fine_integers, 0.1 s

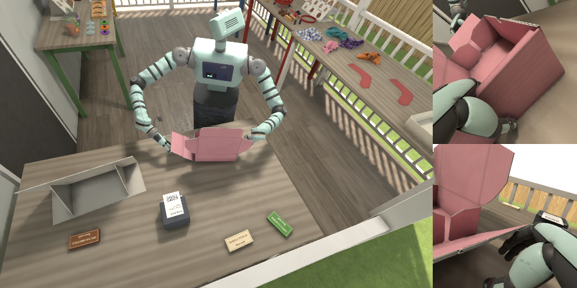R 572 -193 857, -12 56 -82, 82 52 24, 36, tips 13 15 105, 18 64 105, 3 64 105. L 507 175 815, 0 0 -100, -22 98 0, 6, tips 13 -37 104, 18 -55 104, 4 -56 104. Base. Camera 1263 75 1839, -61 -2 -79, -12 99 7
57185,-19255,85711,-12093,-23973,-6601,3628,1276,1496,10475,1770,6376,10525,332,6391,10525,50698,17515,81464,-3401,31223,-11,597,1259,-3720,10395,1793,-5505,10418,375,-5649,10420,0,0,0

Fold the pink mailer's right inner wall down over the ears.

56783,-17391,87598,-10381,-25099,-7049,3643,1270,1485,10473,1772,6397,10528,332,6309,10524,50692,17520,81246,-3413,31245,-39,0,1344,-4497,10074,1693,-5102,10318,375,-5605,10480,3,5,-2
